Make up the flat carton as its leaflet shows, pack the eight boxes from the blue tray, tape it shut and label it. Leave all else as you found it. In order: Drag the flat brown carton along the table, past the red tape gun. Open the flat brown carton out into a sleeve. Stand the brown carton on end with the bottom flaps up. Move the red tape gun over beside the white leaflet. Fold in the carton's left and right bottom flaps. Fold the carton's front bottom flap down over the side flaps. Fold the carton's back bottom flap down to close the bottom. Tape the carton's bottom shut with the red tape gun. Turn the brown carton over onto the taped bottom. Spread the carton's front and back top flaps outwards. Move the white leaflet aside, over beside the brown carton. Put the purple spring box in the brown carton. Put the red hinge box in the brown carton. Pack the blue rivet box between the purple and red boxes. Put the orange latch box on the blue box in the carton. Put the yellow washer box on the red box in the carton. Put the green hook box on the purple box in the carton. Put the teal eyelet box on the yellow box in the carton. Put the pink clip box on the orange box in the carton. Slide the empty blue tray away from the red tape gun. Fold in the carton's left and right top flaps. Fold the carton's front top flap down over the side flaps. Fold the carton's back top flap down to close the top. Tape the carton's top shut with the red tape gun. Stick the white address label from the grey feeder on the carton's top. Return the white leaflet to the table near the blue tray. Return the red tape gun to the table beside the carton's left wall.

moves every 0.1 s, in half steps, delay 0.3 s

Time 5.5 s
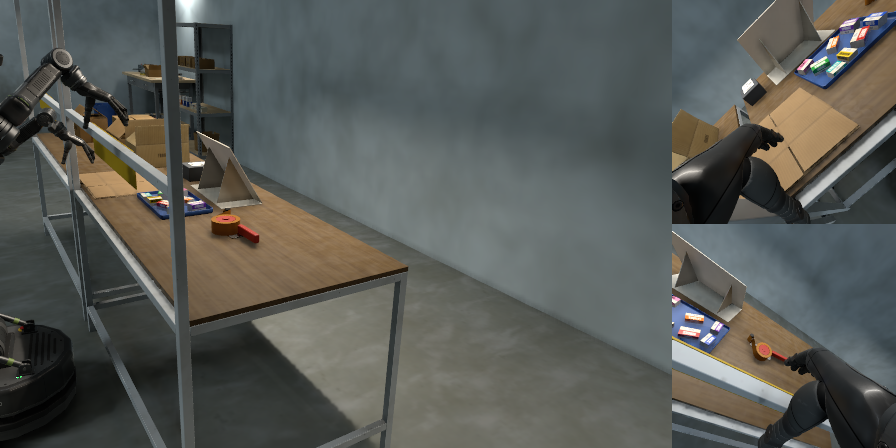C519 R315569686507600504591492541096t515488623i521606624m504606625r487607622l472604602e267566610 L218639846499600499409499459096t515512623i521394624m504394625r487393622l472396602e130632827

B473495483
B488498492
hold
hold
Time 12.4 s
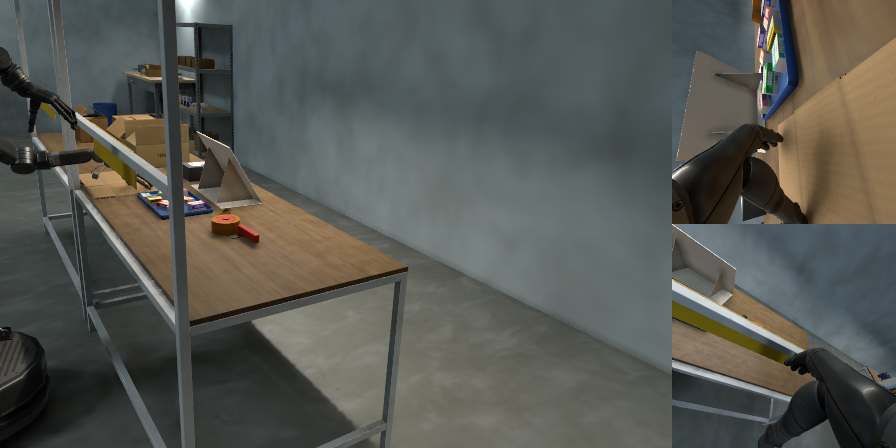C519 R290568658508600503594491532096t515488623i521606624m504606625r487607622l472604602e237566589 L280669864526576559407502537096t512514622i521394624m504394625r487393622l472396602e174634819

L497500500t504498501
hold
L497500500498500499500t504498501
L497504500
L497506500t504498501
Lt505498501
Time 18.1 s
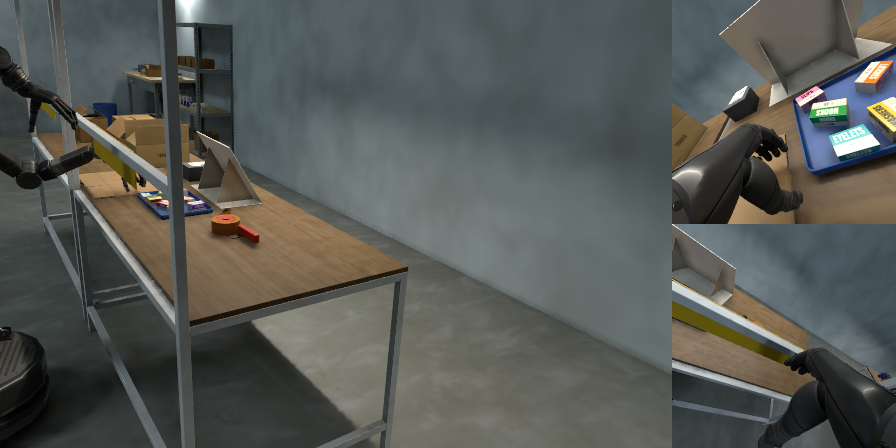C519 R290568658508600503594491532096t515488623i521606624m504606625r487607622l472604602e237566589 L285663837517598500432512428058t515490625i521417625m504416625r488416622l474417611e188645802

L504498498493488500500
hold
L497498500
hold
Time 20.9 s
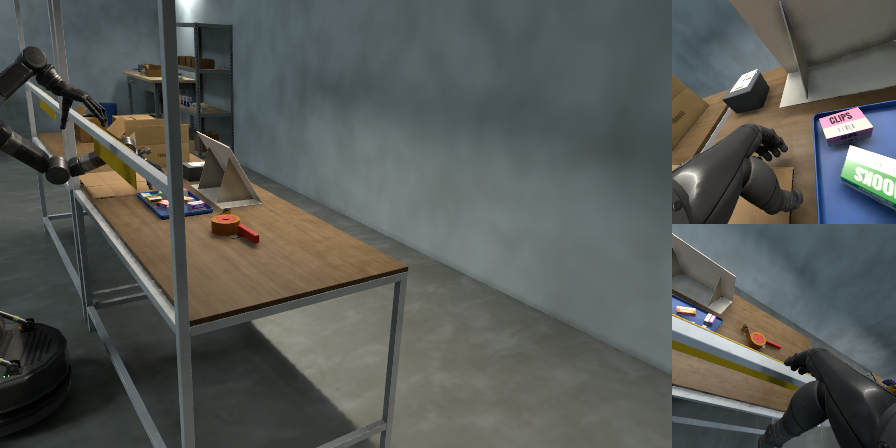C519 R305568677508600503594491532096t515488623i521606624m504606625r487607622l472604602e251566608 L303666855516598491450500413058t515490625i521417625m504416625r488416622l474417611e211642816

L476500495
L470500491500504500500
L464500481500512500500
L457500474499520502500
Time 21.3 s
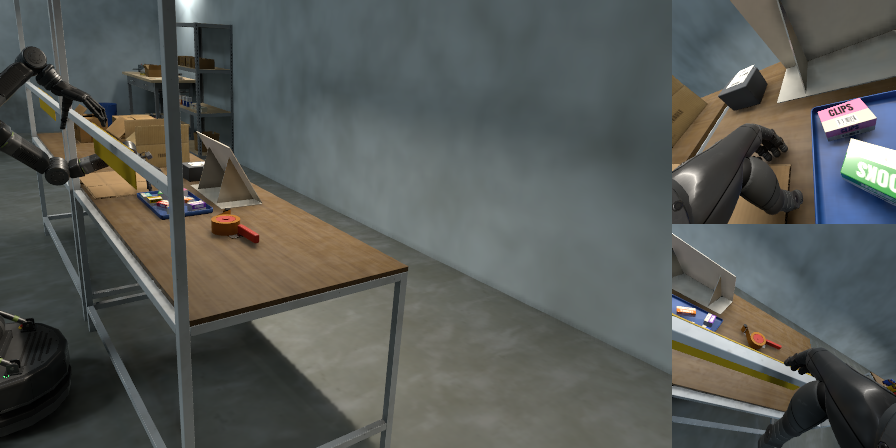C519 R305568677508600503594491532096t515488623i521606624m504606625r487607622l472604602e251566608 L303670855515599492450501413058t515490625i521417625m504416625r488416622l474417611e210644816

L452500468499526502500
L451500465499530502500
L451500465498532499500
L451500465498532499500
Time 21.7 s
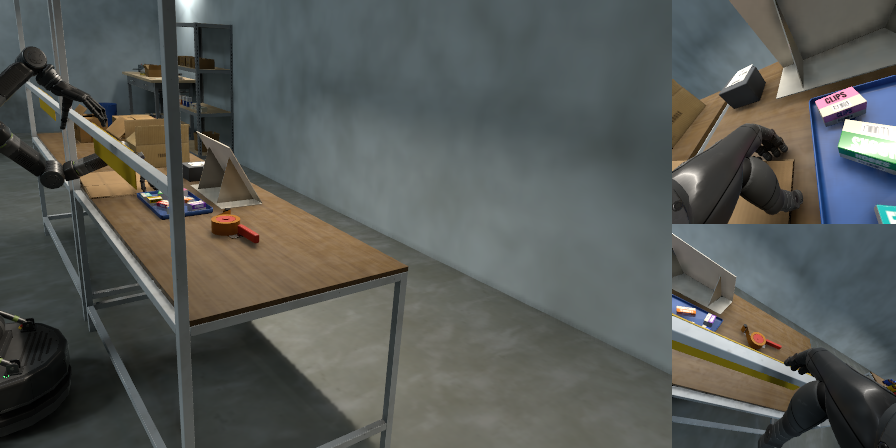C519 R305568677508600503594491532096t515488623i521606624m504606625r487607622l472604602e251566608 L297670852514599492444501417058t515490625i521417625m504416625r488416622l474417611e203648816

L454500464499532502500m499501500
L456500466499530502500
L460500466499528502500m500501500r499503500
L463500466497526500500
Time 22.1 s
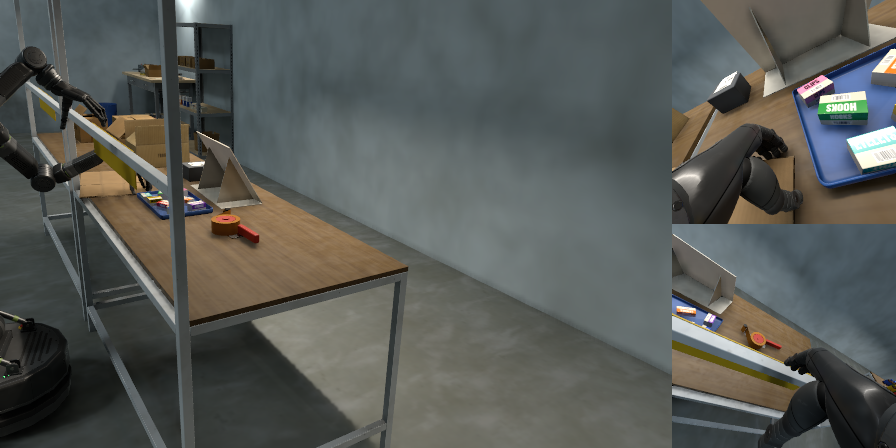C519 R305568677508600503594491532096t515488623i521606624m504606625r487607622l472604602e251566608 L287670844513599489428501431058t516490625i521417625m504416625r488414622l474417611e191653818

L467500464497524500500r499504500
L470500466500520500500r500504500
L482500477500512500500r500505500
hold
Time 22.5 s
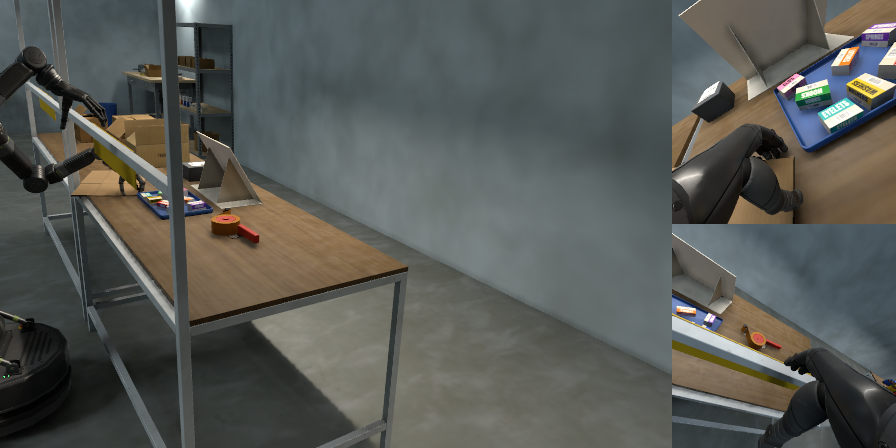C519 R305568677508600503594491532096t515488623i521606624m504606625r487607622l472604602e251566608 L279670837509599487415501447058t516489625i521417625m504417625r487414622l474417611e183654820

hold
hold
L487472488500502493500t499496499i500505500m500505500r500501500l499497498
L476450475503506485500t499491499r500499500l499503498
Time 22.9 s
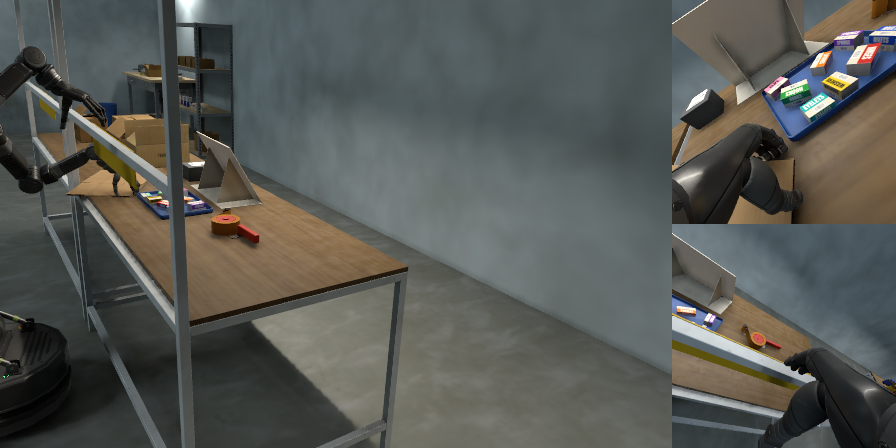C519 R304568677508600503594491532096t515488623i521606624m504606625r487607622l472604602e251566608 L276670832508599486410501456058t516489625i521417625m504417625r488416622l474417611e179655820

L482450487506512475500t500496500i500505500m500505500r500499500l499504498
L496472509508514469500t500496500i500505500m500505500
L497486528507516466500t500497500i500502500m500501500r500501500l499502499
L488490533507516463500t501483497i500509499m500504499r500502500
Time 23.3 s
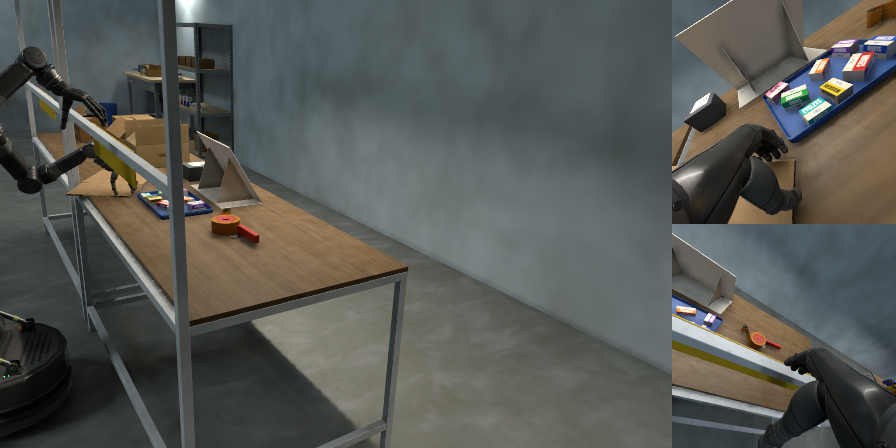C519 R305568677508600503594491532096t515488623i521606624m504606625r487607622l472604602e251566608 L274665830513598486410506457050t515486624i521420625m504421625r488417622l473418611e176655820

L471490541507516463500t500499500i500501500m500501500r500505500
L451490544509516464500t501489498i500508499m500505499r500508500
L423492548507514466500t499507501i500498500m500500501
L403494549507514470500
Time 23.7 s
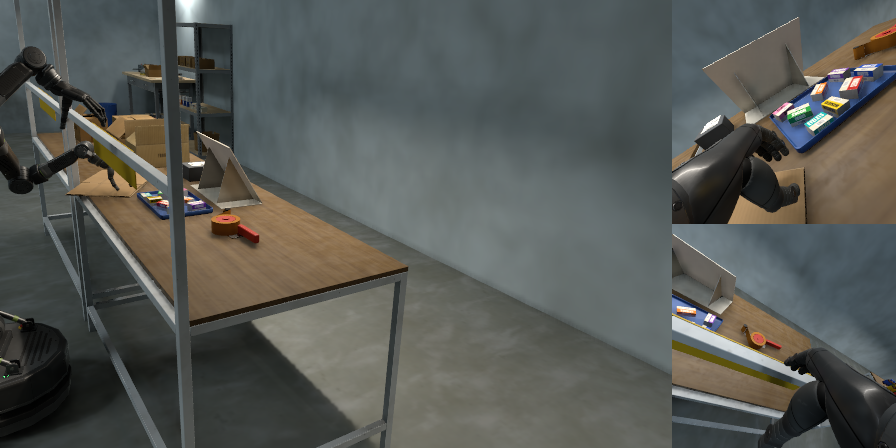C519 R305568677508600503594491532096t515488623i521606624m504606625r487607622l472604602e251566608 L273661834533594489410528468039t515478624i521425625m504424625r488417622l472422609e165656821

L392496543506512475500
L388496535505510479500m500499500e395474471
L385500523504508481500e413494440
L384502510504510481500e432512419
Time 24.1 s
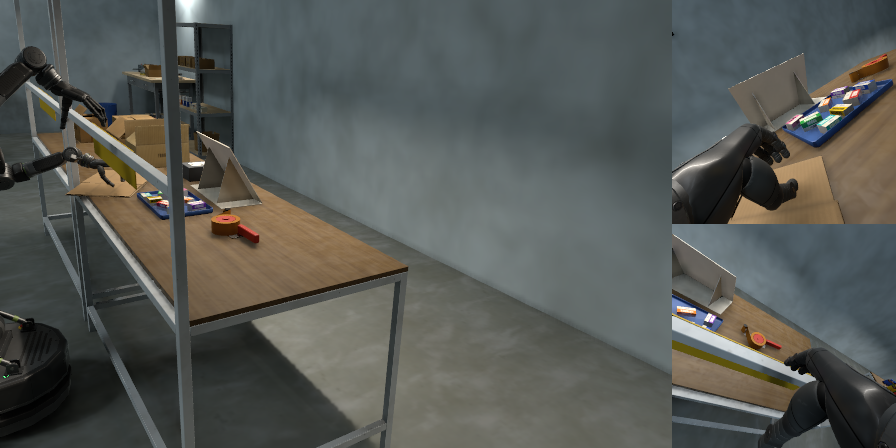C519 R304568677508600503594491532096t515488623i521606624m504606625r487607622l472604602e251566608 L260659843553584489416550479035t515477624i521428625m504426625r488425622l472423609e143652821

L383504495504512481500
L385506481504512481500
L390506460506514477500
L399508445508516476500
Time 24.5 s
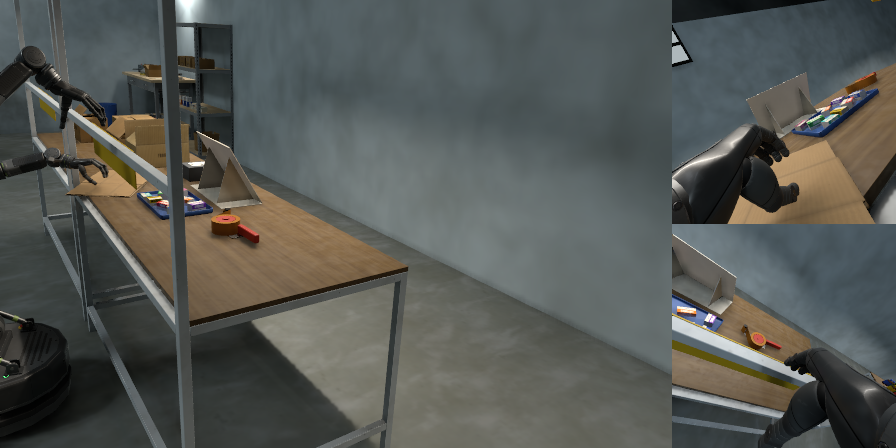C519 R304568677508600503594491532096t515488623i521606624m504606625r487607622l472604602e251566608 L238659848564576489423562486039t515480624i521426625m504426625r488425622l472423609e124649812

L412512427508518471500
L426512425508520469500
L432514471508522469500
L440522526506520467500
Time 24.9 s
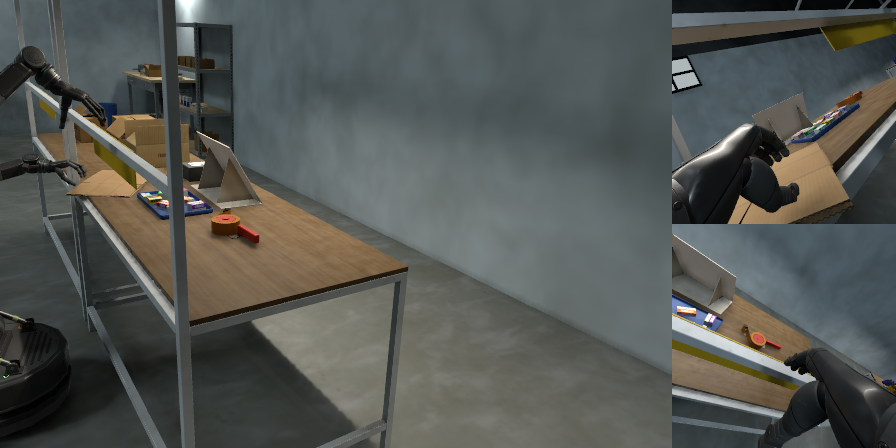C519 R304568677508600503594491532096t515488623i521606624m504606625r487607622l472604602e251566608 L215659842574566487433574496039t515480624i521426625m504425625r488425622l472423609e117653791

L463554545502516467500
L490580527498510469500e556530535
L505566506497506480500
hold
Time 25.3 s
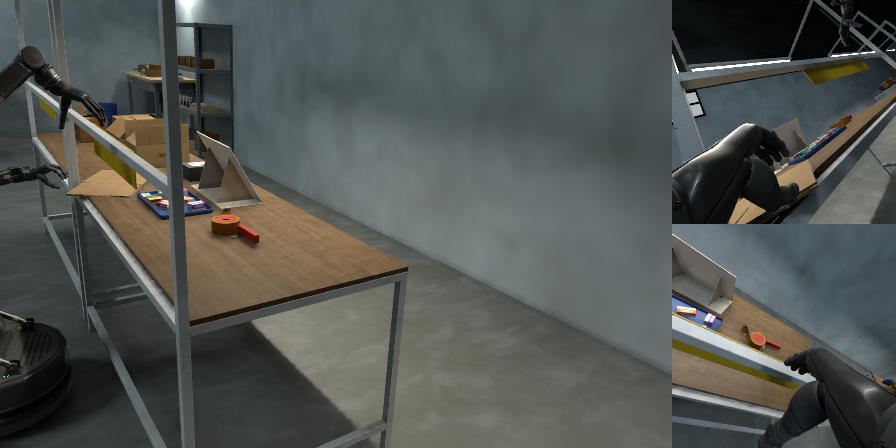C519 R304568677509600504594491532096t515488623i521606624m504606625r487607622l472604602e251566608 L201661836584550482450586508039t515480624i521426625m504425625r488425622l472423609e119656781

L504504498
hold
L503500500
hold
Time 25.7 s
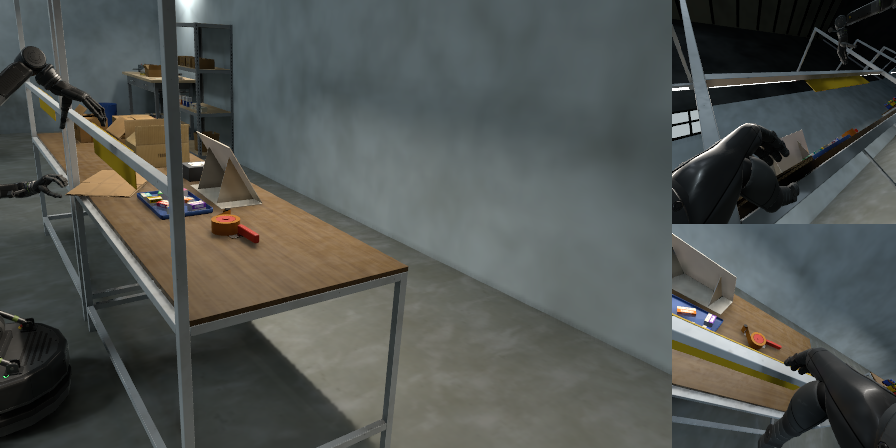C519 R304568677508600503594491532096t515488623i521606624m504606625r487607622l472604602e251566608 L199672840590537478464593509039t515480624i521426625m504425625r488425622l472423609e127660786

hold
L504500501
hold
hold
hold
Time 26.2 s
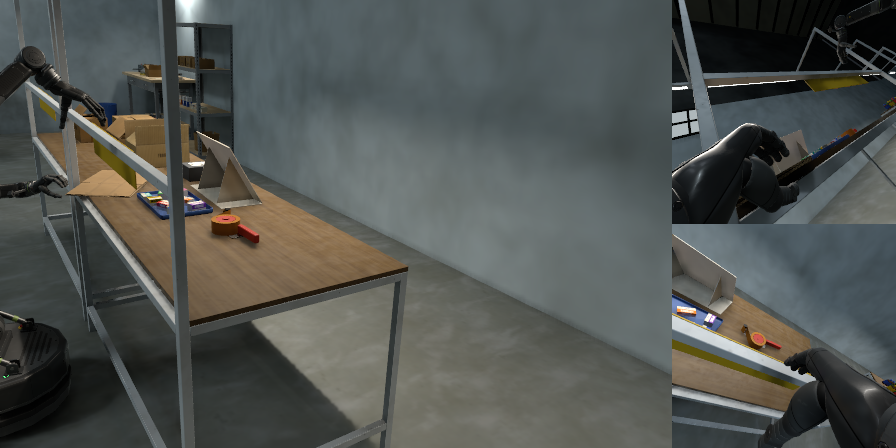C519 R304568677509600503594491532096t515488623i521606624m504606625r487607622l472604602e251566608 L200672840590537477464593509039t515480624i521426625m504425625r488425622l472423609e127660786

L522500501500508497500
L543502499499518494500
L557502497497522493500
L555502495496522495500
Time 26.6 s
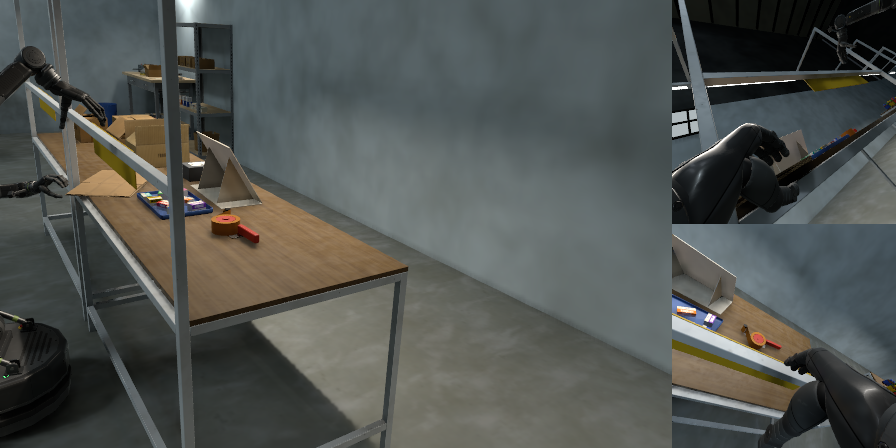C519 R304568677508600503594491532096t515488623i521606624m504606625r487607622l472604602e251566608 L200672840590537477464593509039t515480624i521426625m504425625r488425622l472423609e127661786

L553502494498522496500
L550502496499520494500
L533502499
L514500501
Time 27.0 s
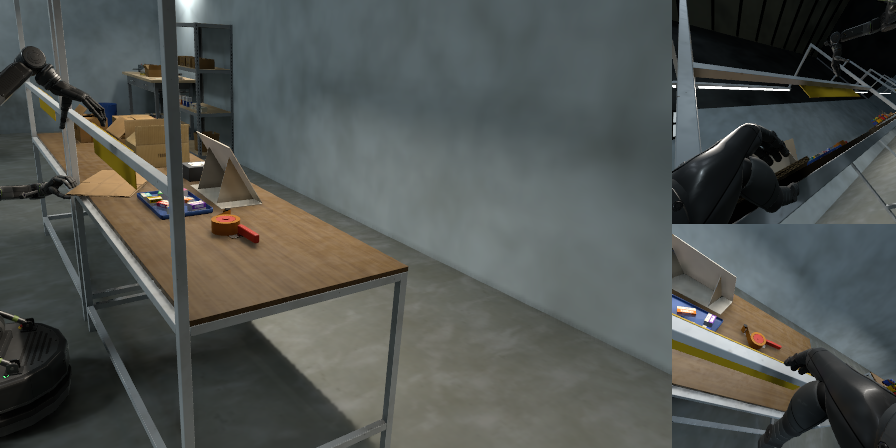C519 R304568677508600503594491532096t515488623i521606624m504606625r487607622l472604602e251566608 L210673838587533463470594512039t515480624i521426625m504425625r488425622l472423609e134662793

hold
L500498500500500500500
hold
L500500500t500495500i500504500m500505500r500505500l500506500
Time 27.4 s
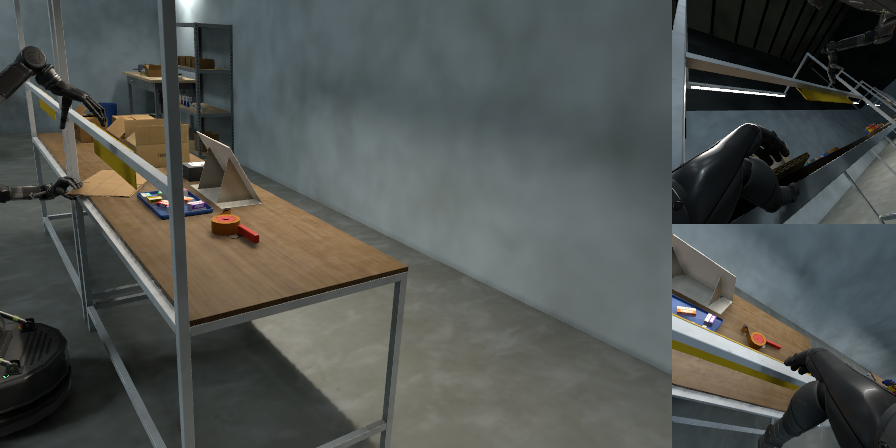C519 R304568677508600503594491532096t515488623i521606624m504606625r487607622l472604602e251566608 L216673838585531457473595514039t515480624i521426625m504425625r488425622l472423609e140663799

hold
Lm500505500r500505500l500506500
Lt500496500i500504500m500505500r500505500l500505500
Lm500505500r500505500l500505500
Lt500497500i500503500m500505500r500505500l500505500
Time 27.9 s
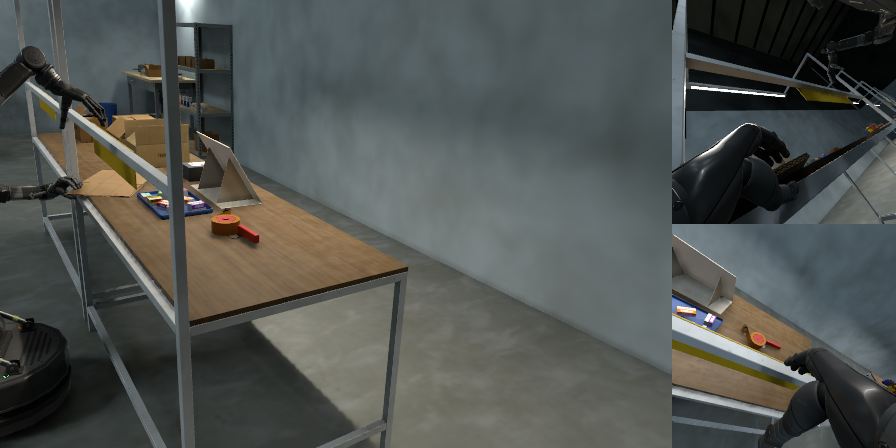C519 R304568677508600503594491532096t515488623i521606624m504606625r487607622l472604602e251566608 L216673838585531457473595514033t515477624i521429625m504429625r488429622l472427609e140663798

Lt500496500i500503500m500505500r500505500l500505500
Lt500496500i500503500m500505500r500505500l500505500
Lt500496500i500503500m500505500r500505500l501505500
Lt500496500i500504500m500506499r500505500l501505500
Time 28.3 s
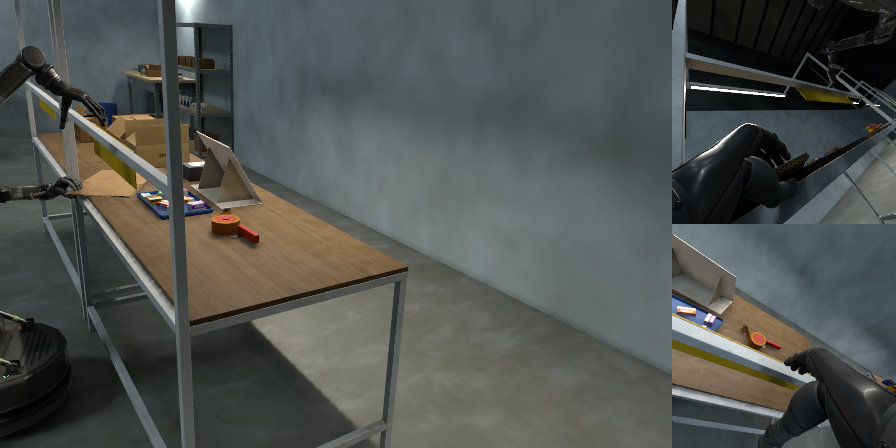C519 R304568677508600503594491532096t515488623i521606624m504606625r487607622l472604602e251566608 L216673838585531457473595514024t515473624i521433625m504435625r488434622l472433609e140663798

Lt500496500m500503499r500505500l500505500
Lt500496500i500504500m500500499r500505500l500505500
Lt500496500i500504500r500500499l500505500
Lt500496500i500504500r500500499l500505500
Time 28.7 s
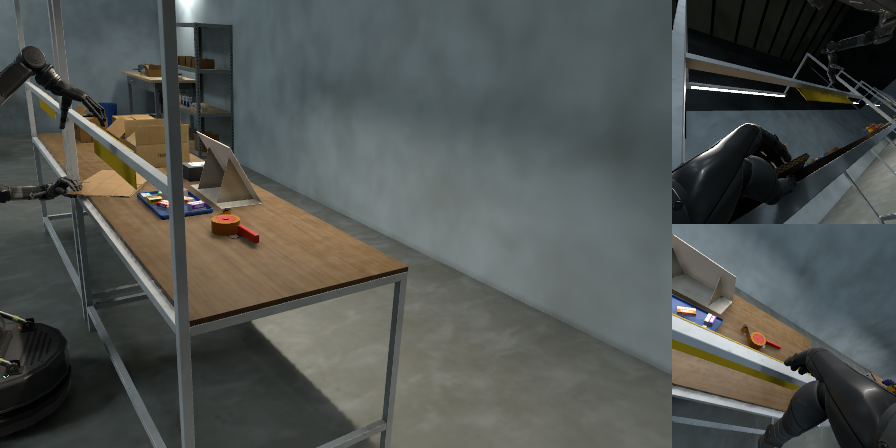C519 R304568677508600503594491532096t515488623i521606624m504606625r487607622l472604602e251566608 L216673838585531457473595514015t515469624i521437625m504440626r488440622l473439609e140663798

Lt500496500i500504500l500503500
Lt500495500i500499500l500501500
Lt501493498i500503499m500501500l501498500
Lt502485494i499508497m500504499r500502499
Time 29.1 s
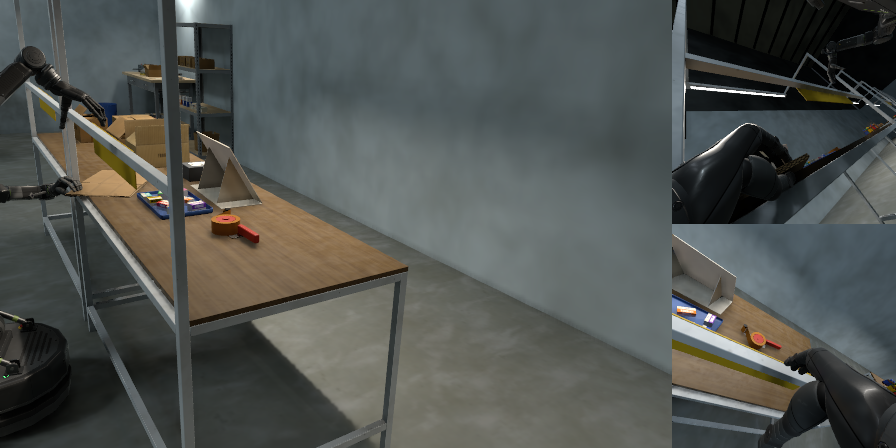C519 R304568677508600503594491532096t515488623i521606624m504606625r487607622l472604602e251566608 L216673838585531457473595514009t515464624i521441625m504440625r487441622l472445609e140663798

Lt503478490i499512495m500506497r501503499
Lt502480491r501504499
Lt502480492i499512496m501506498l500501499
hold
hold
Lm500505498
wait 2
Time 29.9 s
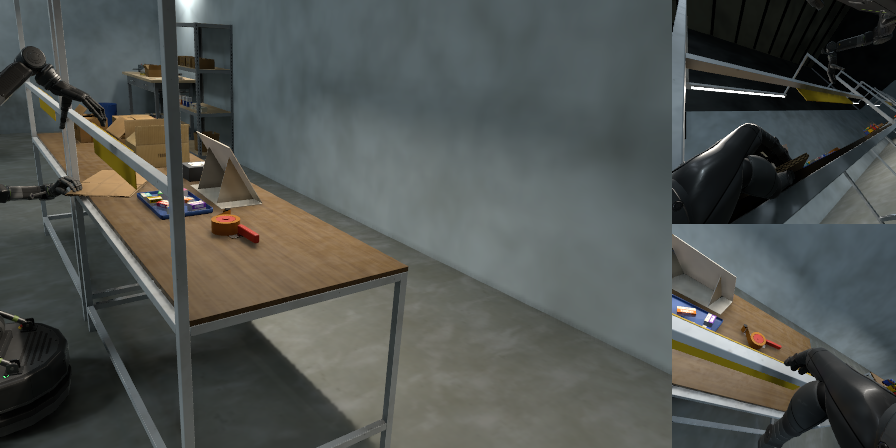C519 R304568677508600503594491532096t515488623i521606624m504606625r487607622l472604602e251566608 L216673838585530457473595514004t515461624i520443625m505442625r488442622l473445609e140663798

B498494500
B496483500
B493471500
B489460500
B486450500
B485443500
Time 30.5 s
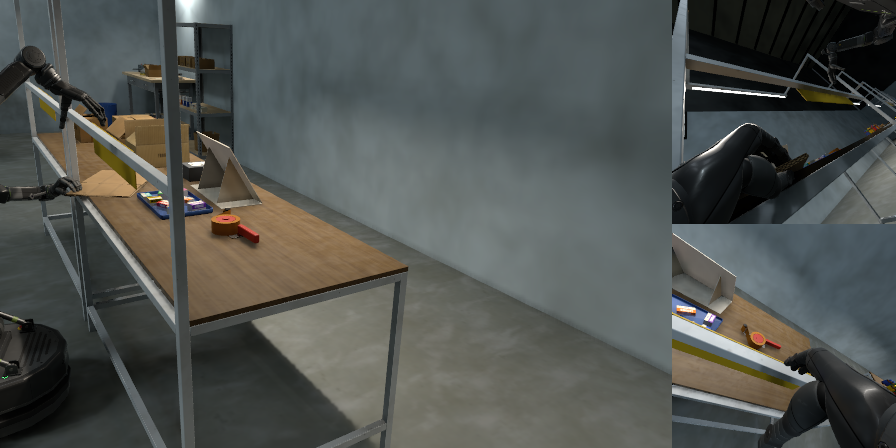C519 R304568676509600503594491532096t515488623i521606624m504606625r487607622l472604602e251566605 L216673836585530457474595514004t515461624i520442625m504441625r488442622l473445609e140663796

B485440500
B484437500
B484439500
B484442500
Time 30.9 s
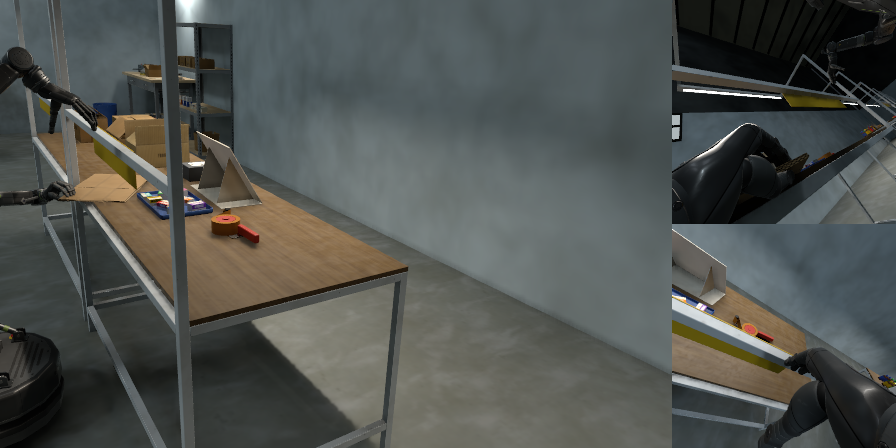C519 R306568653508600503594491532096t515488623i521606624m504606625r487607622l472604602e252566584 L217673814585530457473595514004t515461624i520442625m504441625r488442622l473445609e141663774

B485446500
B488453500
B490463500
B493474500
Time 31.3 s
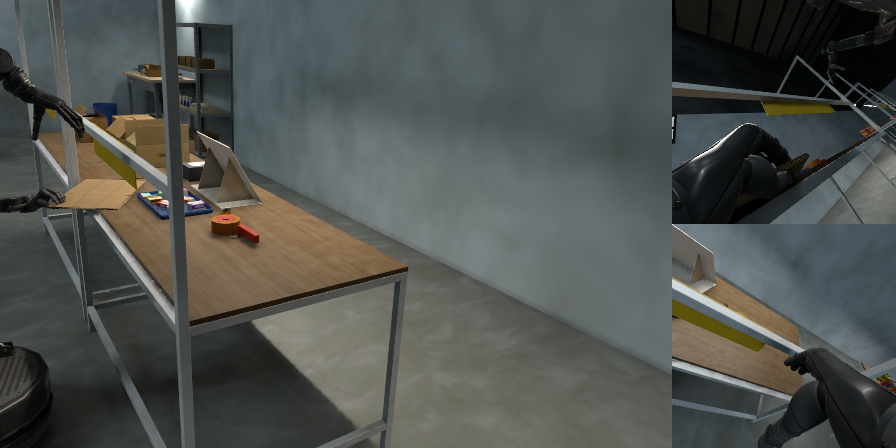C519 R308568626508600503594491532096t515488623i521606624m504606625r487607622l472604602e255566557 L219673787585530457473595514004t515461624i520442625m504441625r488442622l473445609e143663748

B496486500
hold
hold
hold
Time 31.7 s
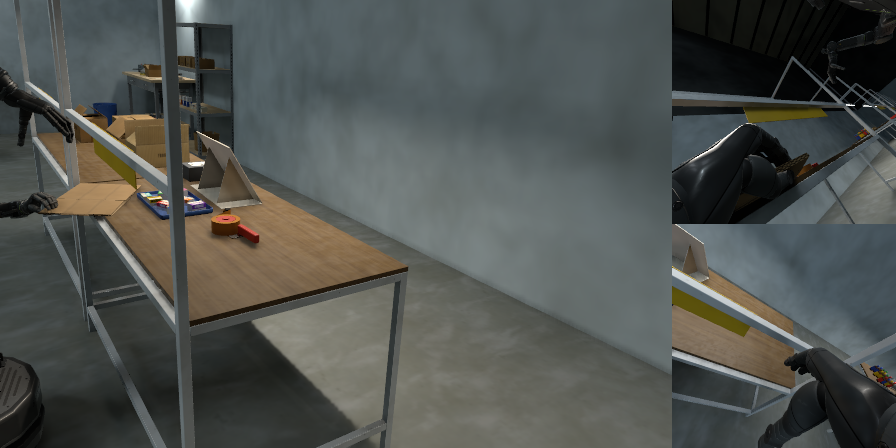C519 R309568608508600504594491532096t515488623i521606624m504606625r487607622l472604602e256566540 L220673769585531457473595514004t515461624i520442625m504442625r488442622l473445609e145663730

hold
hold
hold
hold
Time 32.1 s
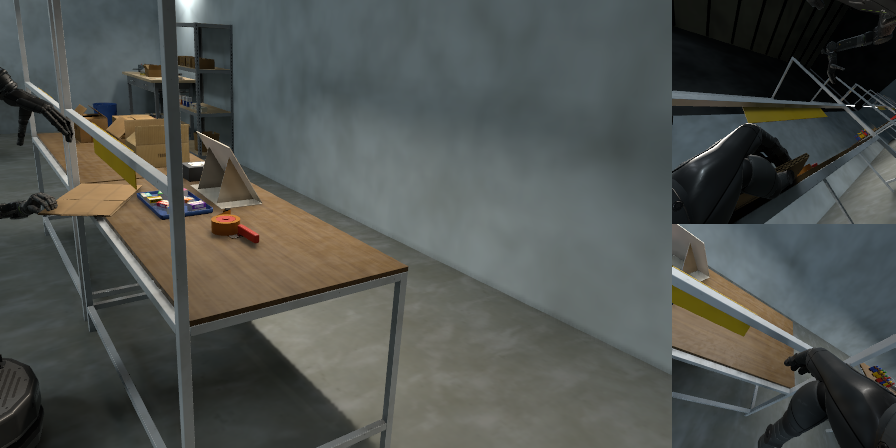C519 R308568609509600503594491532096t515488623i521606624m504606625r487607622l472604602e256566539 L220673769585530457473595514004t515461624i520443625m504442625r488442622l473445609e145663729

hold
L502500501500500500500t503476489i500514494m500506497r500504499
L504500498500498500500t503471486i500516493m500508497r500504498
L522498486500490500500i500517493
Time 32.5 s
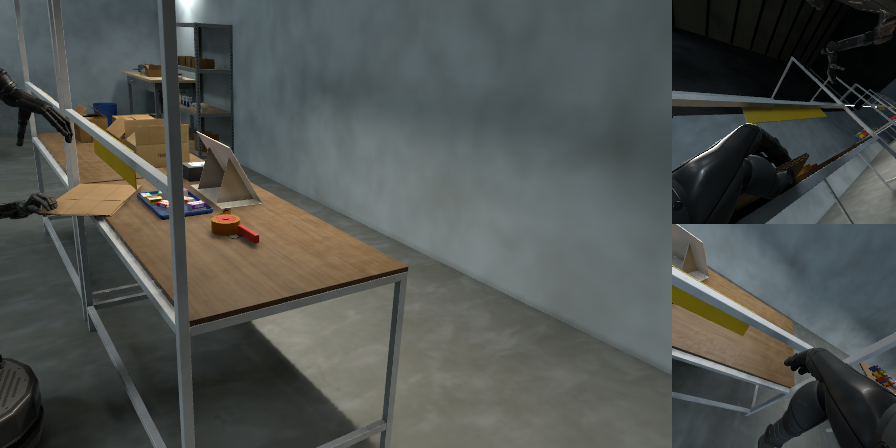C519 R309568608508600503594491532096t515488623i521606624m504606625r487607622l472604602e256566539 L220673768585530457473595514004t515461624i520443625m504442625r488442622l473445609e145663729

L544498473499480502500t504470485r500504498
L557498465499474502500i498516493
L560500464500472503500
L562500468502472501500
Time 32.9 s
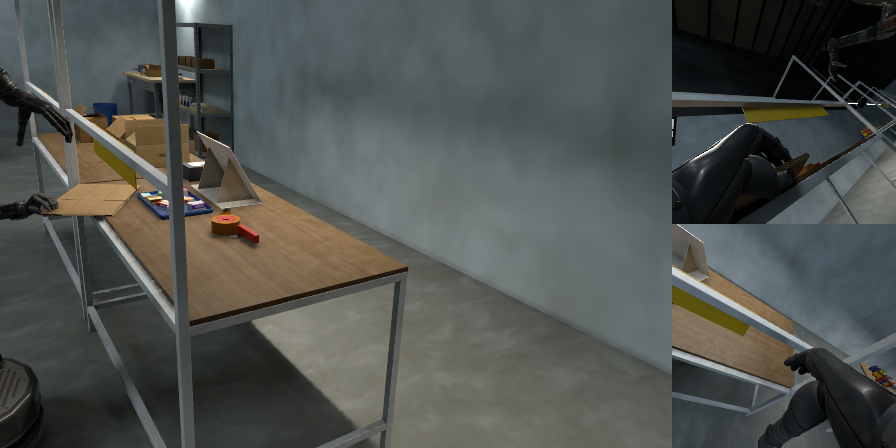C519 R309568608508600503594491532096t515488623i521606624m504606625r487607622l472604602e256566539 L223673767587530461473595513004t516461624i523443625m504442625r488443621l473445609e145664727

L565500471500472500500e521512436
L566500474500472500500e511506447
L568500475499472502500e502502457
L566500476499474502500e504502464
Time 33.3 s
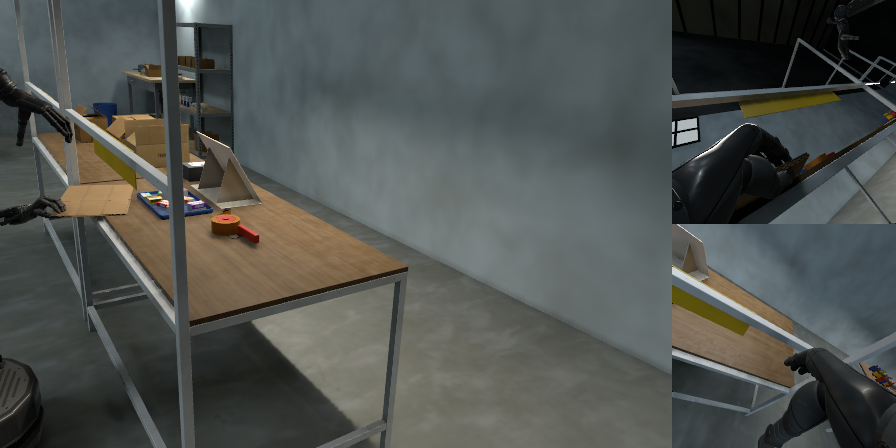C519 R309568608508600503594491532096t515488623i521606624m504606625r487607622l472604602e256566539 L235673761593530478471595508004t516461624i522443625m504442625r487443621l473445609e148668713

L562500476499476502500e509502467
L556500474500480500500e508500471
L551500470500484500500e506500477
L547500465499490502500e502500484
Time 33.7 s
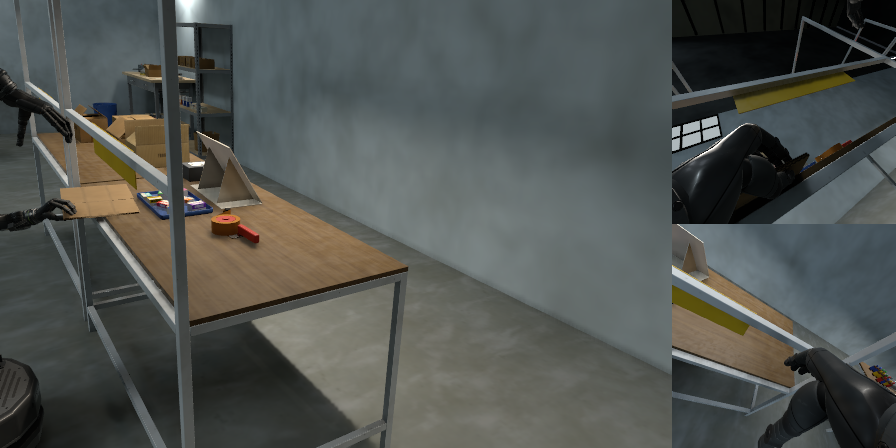C519 R309568608508600503594491532096t515488623i521606624m504606625r487607622l472604602e256566539 L249673756595530496470595502004t516461624i522443625m504442625r487443621l473445609e150669704

L541500460499494502500e498500489
L534502460e495498494
L529502459e494498498
L528500458t502470485i498517492m501508496r500503499e493498500
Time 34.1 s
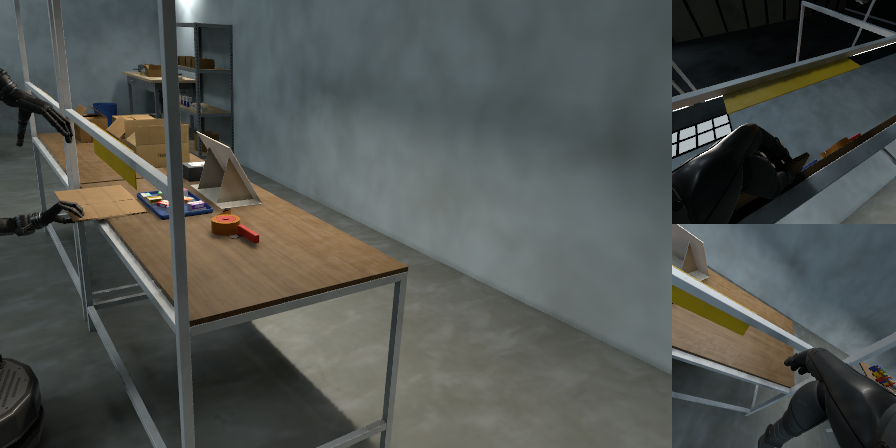C519 R309568608508600503594491532096t515488623i521606624m504606625r487607622l472604602e256566539 L259672750595530506470595499004t516461624i522443625m504442625r487443621l473445609e152669699

L525500462e494498501
L518500476e496500502
Le498500503
hold
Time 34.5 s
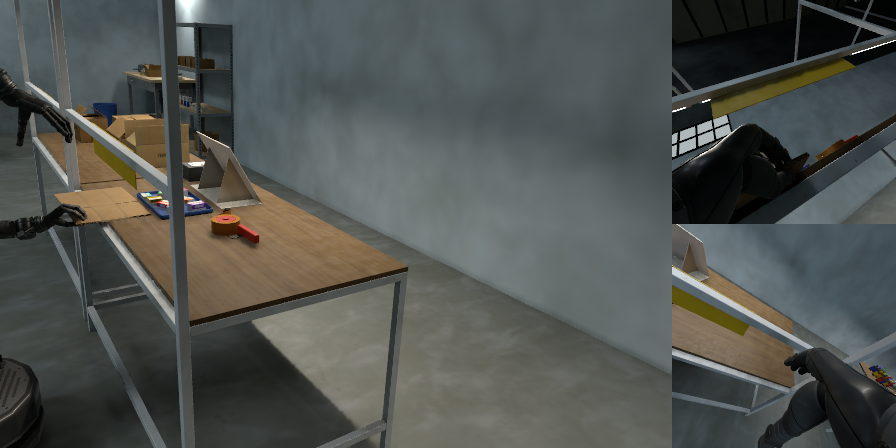C519 R309568608508600503594491532096t515488623i521606624m504606625r487607622l472604602e256566539 L265672741595530507470595499004t515461624i520443625m504442624r487443621l473445609e151669697

hold
hold
hold
L499502504
L498502506
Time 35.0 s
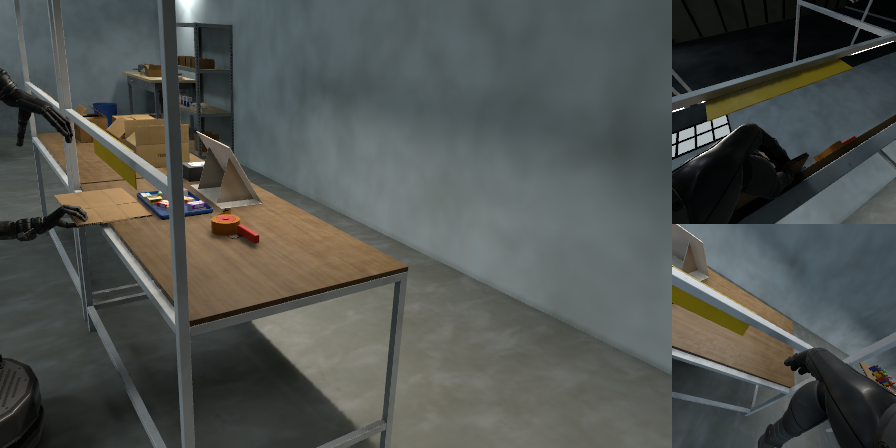C519 R309568608508600503594491532096t515488623i521606624m504606625r487607622l472604602e256566539 L267672739595530507470595499003t514461624i518443625m504442624r487443621l473445609e151669697

hold
Li501518492
hold
hold
L497500493499504502500
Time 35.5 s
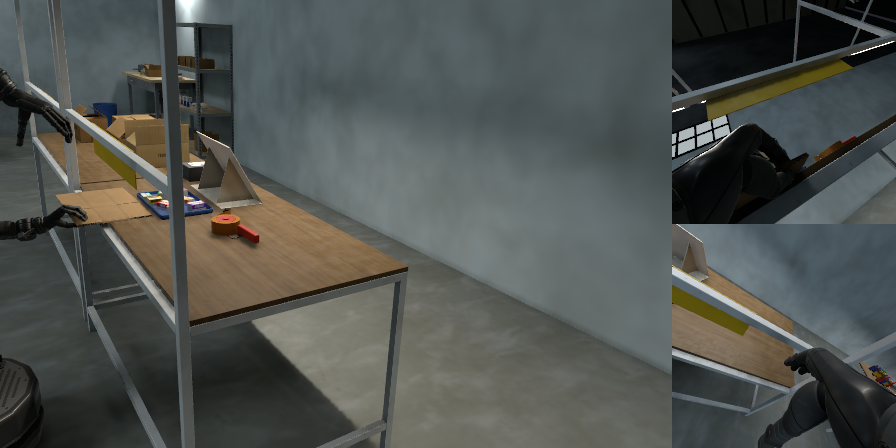C519 R309568608508600503594491532096t515488623i521606624m504606625r487607622l472604602e256566539 L266673739595530507470595499003t514461624i518443625m504442624r487443621l473445609e151669698

L498498486499508502500
L498498486
hold
hold
hold
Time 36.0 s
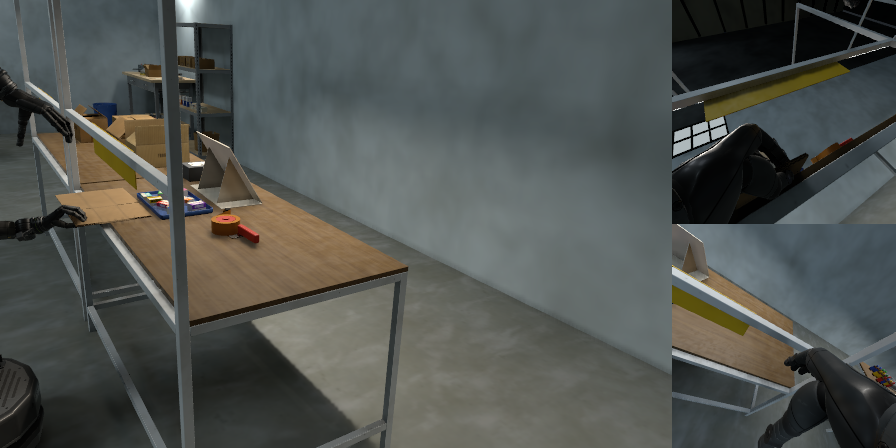C519 R309568608508600503594491532096t515488623i521606624m504606625r487607622l472604602e256566539 L266672737595530504470595500003t514461624i517443625m504442624r487443621l473445609e150668698

Li502519492r501502500
hold
hold
L502498501i504520491r500503499
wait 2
L500500503
hold
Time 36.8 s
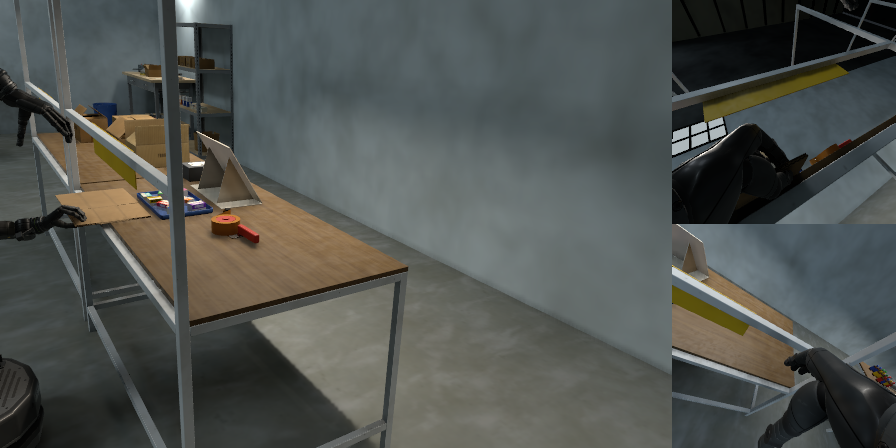C519 R309568608508600503594491532096t515488623i521606624m504606625r487607622l472604602e256566539 L266672737595530503470595500003t513461624i516443625m504442624r487442621l473445609e150668698

hold
B501496500
B503489500
B505480500
B507472500
B509464500
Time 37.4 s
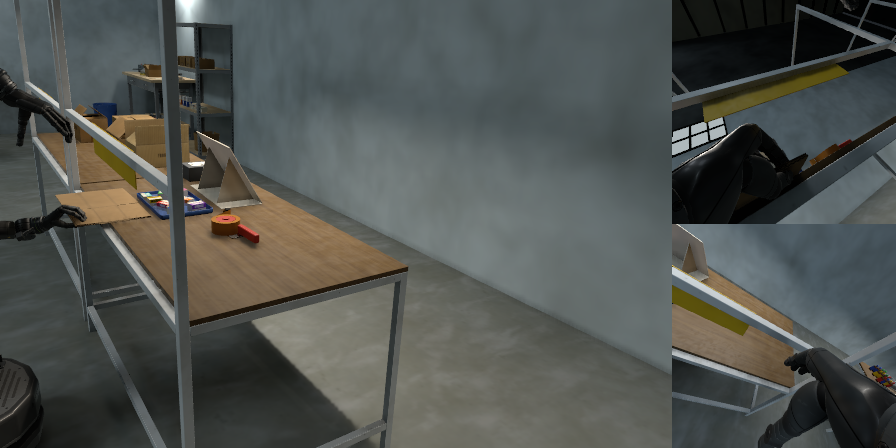C519 R309568608509600503594491532096t515488623i521606624m504606625r487607622l472604602e256566538 L266672737595530503470595500003t513461624i516443625m504442624r487443621l473445609e150668698

B511458500
B513452500
L503500500499502502500 B514447501
B515443501
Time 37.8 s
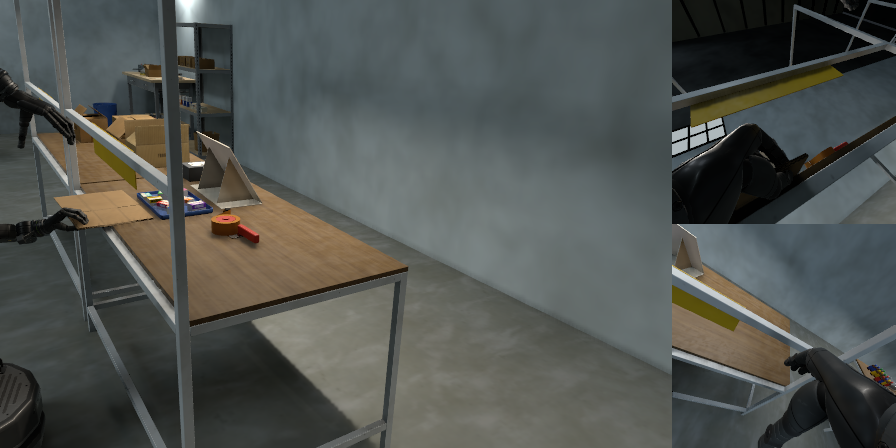C519 R315568598509600503594491532096t515488623i521606624m504606625r487607622l472604602e262566528 L272672727595530503470595500003t513461624i516443625m504442624r487443621l473445609e156668688

B515439500
B516436500
B517435500
B517435500
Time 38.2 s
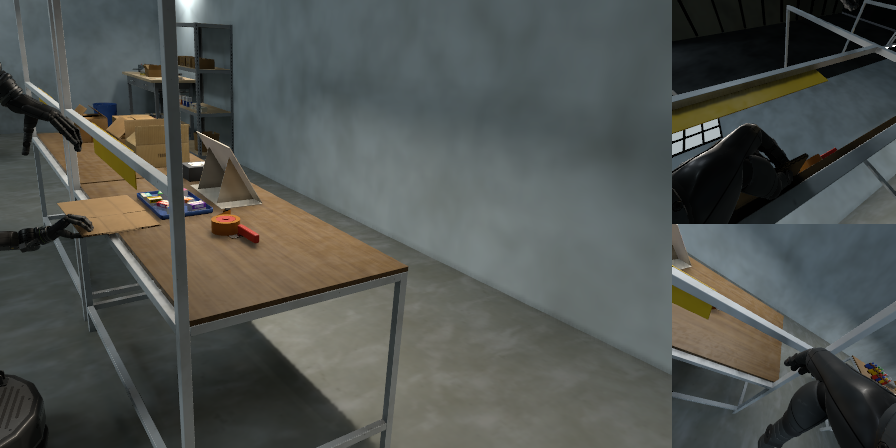C519 R328568579509600503594491532096t515488623i521606624m504606625r487607622l472604602e275566509 L285672708595530503470595500003t513461624i516443625m504442624r487443621l473445609e169668669

B516436500
B516439501
B516441501
B514446500
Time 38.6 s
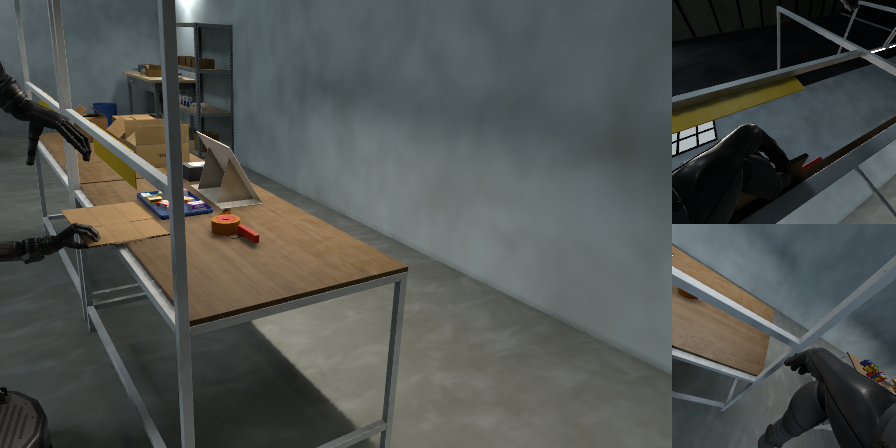C519 R344568554508600503594491532096t515488623i521606624m504606625r487607622l472604602e291566485 L301672684595530503470595500003t513461624i516443625m504442624r487443621l473445609e185668645

B512451500
Lt505470485m500507497r500502500 B511456500
B510462500
B508470500
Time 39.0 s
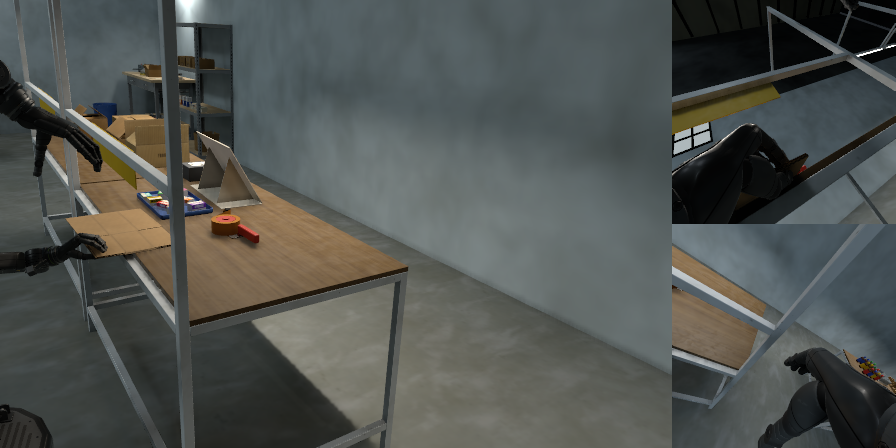C519 R359568532508600504594491532096t515488623i521606624m504606625r487607622l472604602e305566463 L315672662595530503470595500003t513461624i516443625m504442624r487443621l473445609e199668623

B506478500
B503485500
hold
hold
